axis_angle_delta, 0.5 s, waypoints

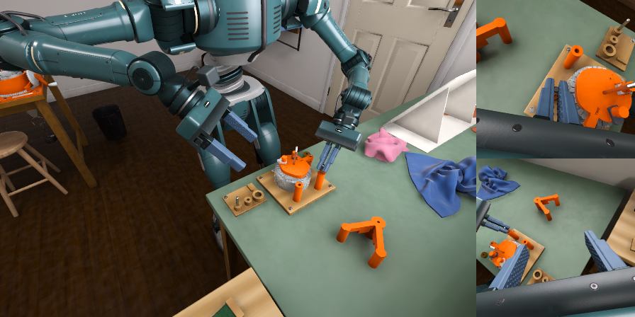R 416 -235 286, 57 51 -65, 66 -75 -1, 80. L 418 29 102, 21 -64 -74, -95 -32 0, 6. Base. Camera 716 -427 570, -65 39 -65, 53 85 -3

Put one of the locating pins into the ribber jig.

left position: 0.0 0.0 -0.7; rotation: 0.41 -0.70 0.59 0.1; gripper: 0.0
base: 0.0 0.0 0.0
